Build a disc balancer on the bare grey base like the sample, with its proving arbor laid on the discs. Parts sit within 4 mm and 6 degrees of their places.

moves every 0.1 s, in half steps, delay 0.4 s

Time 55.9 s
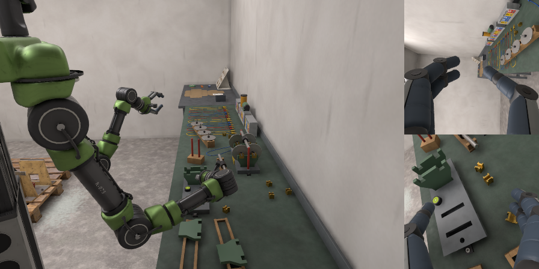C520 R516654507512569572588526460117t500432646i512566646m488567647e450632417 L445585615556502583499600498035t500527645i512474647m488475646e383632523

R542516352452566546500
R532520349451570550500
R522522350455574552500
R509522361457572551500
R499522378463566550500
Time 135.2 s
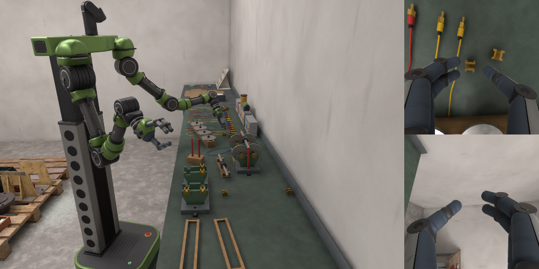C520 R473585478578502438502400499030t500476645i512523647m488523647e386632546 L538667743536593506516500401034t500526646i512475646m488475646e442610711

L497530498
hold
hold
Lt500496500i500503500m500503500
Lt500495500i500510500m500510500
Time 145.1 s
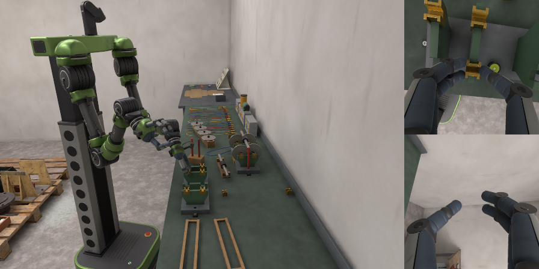C520 R472585477578502438502400499030t500476645i512523647m488523647e386632546 L482659555535594501506499400018t500520645i512485646m488484646e411628640

Li500496501
Lm500498501
Lt500501501
hold
hold
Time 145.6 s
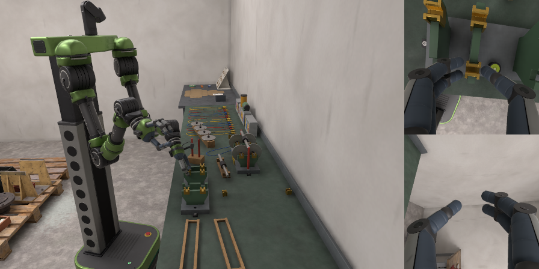C520 R472585477578502438502400499030t500476645i512523647m488523647e386632546 L482660556535594501506499400027t500523645i512479646m488478646e411628640

hold
R510512515509508496500t500498500i500502500m500502500 L499478502
R520528528520518491500 L500458507501502498500
R538552549533530485500 L507438532503506488500
R551572566543540479500 L514432562506512478500
R564590580554550476500 L523432598512520465500
R572600590560556473500 L529434620515526455500
R574604594564560471500 L532438633522526452500
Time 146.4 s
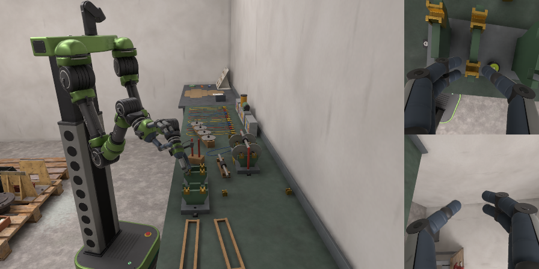C520 R475588479574504433498400493033t500474645i512525647m488525647e386633549 L482656556536593501506499400030t500524646i512477647m488477647e411628640

R577608593565560469500 L534440637524524452500
R575608592565560469500 L536438638529522455500
R577608590566560467500 L536440638530520457500
R575608589568562468500 L535440635534518460500
R575608589568562468500 L535440635535516461500
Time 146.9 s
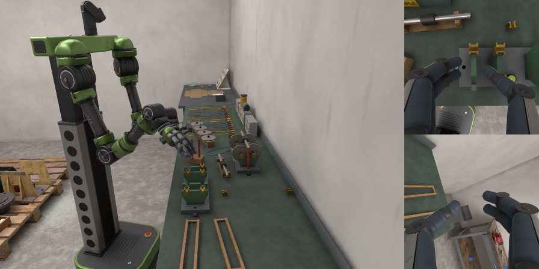C520 R487606493551520416474411463034t500474645i512525647m488525647e391632556 L488643574557582501492507401030t500524646i512477647m488477647e406633651

R576608587567560470500 L535440635539514463500
R574608586567560470500 L537440636539512465500
R573608584566560467500 L537440636543510467500
R572606583566560467500 L537440636544508470500
R568600578562556470500 L535438635545506471500
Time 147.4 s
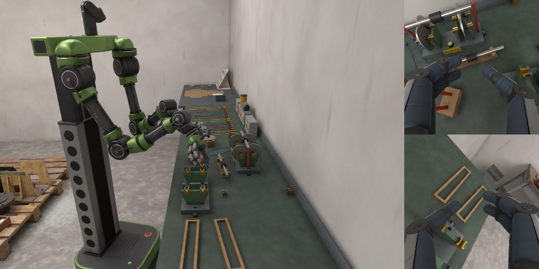C520 R503630512520553417436444448034t500474645i512525647m488525647e404627561 L496630603580559506483532407030t500524646i512477647m488477647e398637664

R559590568556550473500 L535438635546504474500
R547572554546540478500 L536440634548504478500
R533552538534528483500 L538440635549502480500
R517528522521516489500 L538438635550502483500
L537438636549502485500
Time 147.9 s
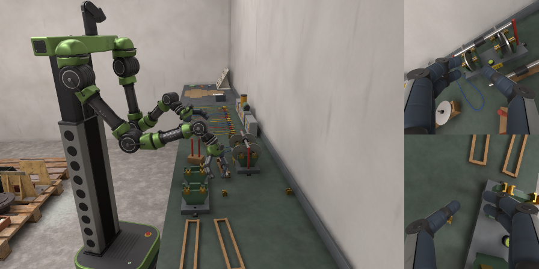C520 R521655532504585448406486470034t500474645i512525647m488525647e417618563 L506615635593533514488564424030t500524646i512477647m488477647e394638671

R501502503 L537438636551502489500
L537438636550500490500
L538438635552500494500
L537438632550502498500
L534442623547502500500
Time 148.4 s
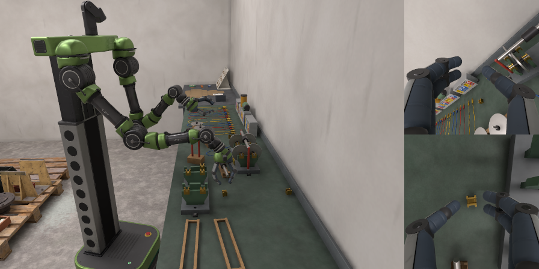C520 R527665539505593465401499484034t500474645i512525647m488525647e420616563 L514604661597516519496586448030t500524646i512477647m488477647e398638672

L529448611541502501500
R496498500 L522458588533502503500
L515468565524502503500
L506480536515500502500
hold
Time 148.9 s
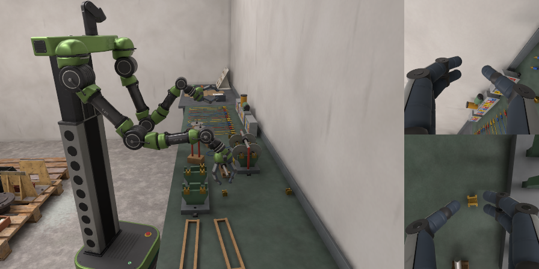C520 R527665539506593465401500484034t500474645i512525647m488525647e420616563 L523591690598504520500598483030t500524646i512477647m488477647e411635677

hold
hold
hold
hold
L498498496
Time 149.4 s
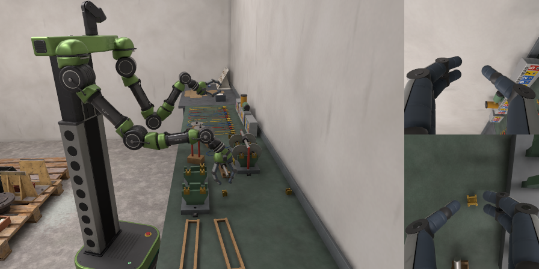C520 R527665539505593465401500484034t500474645i512525647m488525647e420617563 L527585703598502519498600500030t500524646i512477647m488477647e419632681

L496498495
hold
hold
hold
R498516499
R498534499 L498498499
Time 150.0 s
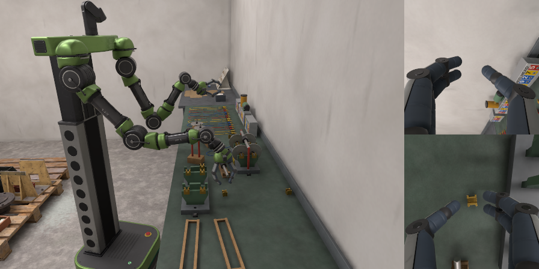C520 R527665539505593465401500484034t500474645i512525647m488525647e420617563 L527585702598502520498600500030t500524646i512477647m488477647e418632681

R498554499
R498564499498498499500
R498560499
R496550500
R497530501
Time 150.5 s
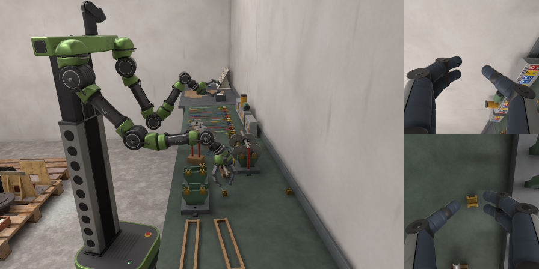C520 R527668539505593465401500484034t500474645i512525647m488525647e420616563 L527585702598502520498600500030t500524646i512477647m488477647e418632681

hold
hold
Rt500503500i500496500m500496500
Rt500508500i500493500m500493500
R497498498t500507499i500494499m500494499
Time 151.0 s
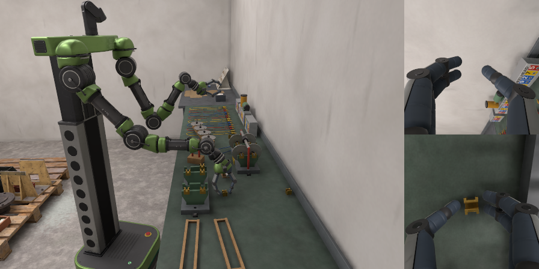C520 R527679539506593464401500483034t500474645i512525647m488525647e420616563 L527585702598502520498600500030t500524646i512477647m488477647e419632681

Rt500502500i500497500m500497500
Rt500504500i500495500m500495500
Rt500503501
hold
Rt500507497i500494498m500494498
Rt500517492i500487495m500487495
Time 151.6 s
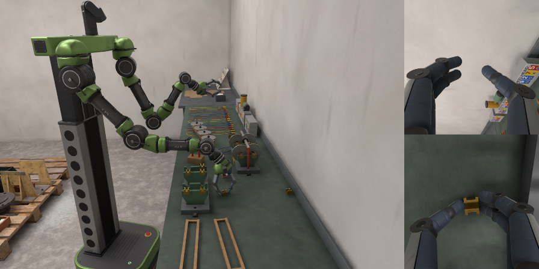C520 R527679539506593464401500483022t500480645i512519646m488520646e420616563 L527585702598502520498600500030t500524646i512477647m488477647e419632681

Rt500521489i500483493m500484493
R498496499t500518492i500485494m500485494
R498484499t500518492i500483493m500483493
R498468499t500519492i500482493m500482493
R497450501
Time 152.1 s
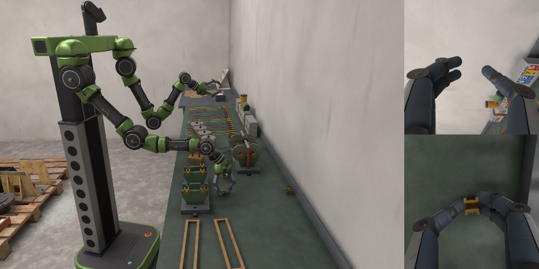C520 R527679539506593464401500483015t500484644i512516646m488516646e420616563 L527585702598502520498600500030t500524646i512477647m488477647e419632681

R497440501
R497442501
R498452499
R498470499t500518492i500484493m500484494
R498484499
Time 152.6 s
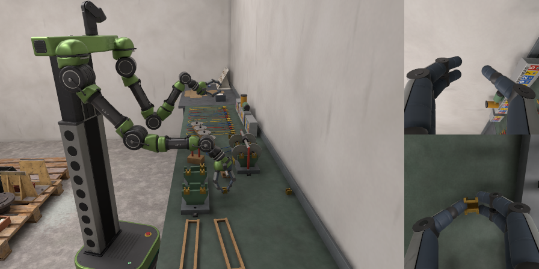C520 R527674539506593464401500483014t500484644i512516646m488515646e420617563 L527585702598502520498600500030t500524646i512477647m488477647e419632681

R497494498
hold
hold
hold
Rt500517493i500485494m500485494
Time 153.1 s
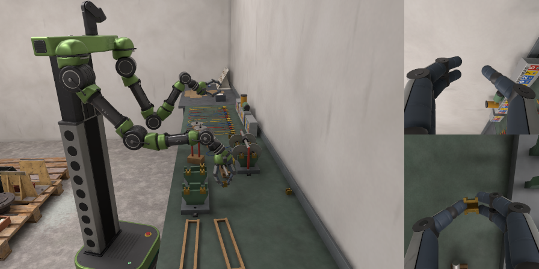C520 R527667539506593464401500483014t500484644i512516646m488515646e420617563 L527585702598502520498600500030t500524646i512477647m488477647e419632681

R491490504501494498500
R480478509503484499500
R463458520505470496500
R444440532508454495500
R422428544510436492500
R405420553512418491500
R391426561513406489500
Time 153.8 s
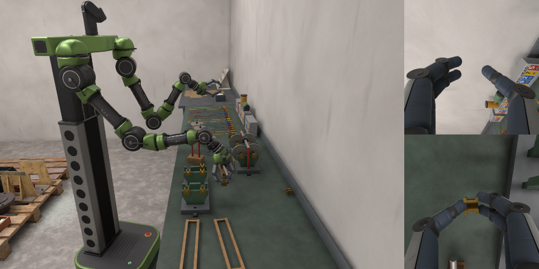C520 R526665540508593465402501478014t500484644i512515646m488515646e418618563 L527585702598502520498600500030t500524646i512477647m488477647e419632681

R385436567515398490500
R382456569515394490500t500516493
R382476569516392489500
R389498564516398489500
R401520557515410490500
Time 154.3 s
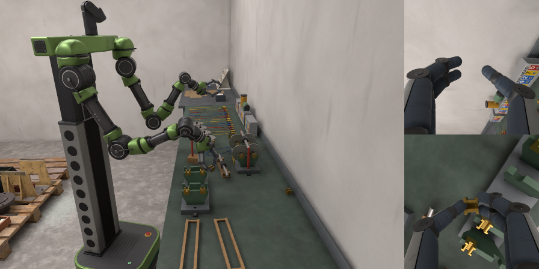C520 R509650551529594482426509433014t500484644i512515646m488515646e401628561 L527585702598502520498600500030t500524646i512477647m488477647e419632681

R424536545513430494500
R450546528508456498500
R476542513504478500500
hold
hold
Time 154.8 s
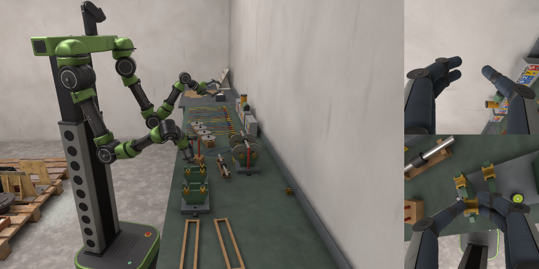C520 R486648565537591516490521403014t500484644i512515646m488515646e388634560 L527585702598502520498600500030t500524646i512477647m488477647e419632681

hold
hold
R498504499
R500510500501498498500
R498510503
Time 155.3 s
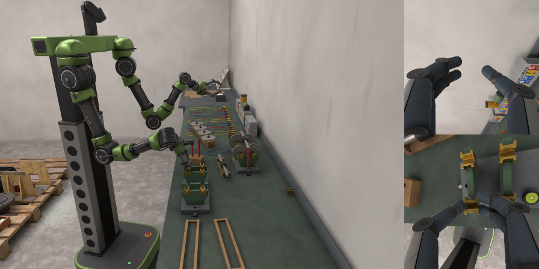C520 R482654568535591524504524403014t500484644i512515646m488515646e384635560 L527585702598502520498600500030t500524646i512477647m488477647e419632681

R498506508
R497502510491500499500
R498500508479500499500
R498502508471500499500
R498504508466500498500
R497504505475500499500
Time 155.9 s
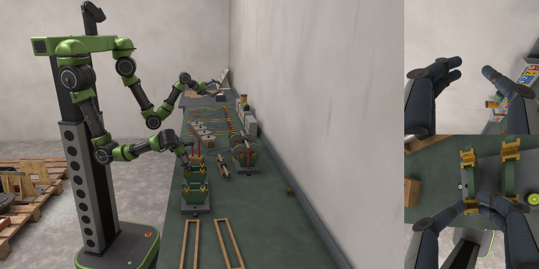C520 R482656569535590524505524403014t500484644i512515646m488515646e384635561 L527585702598502520498600500030t500524646i512477647m488477647e419632681

hold
R498498499496500500500
hold
hold
R496508500
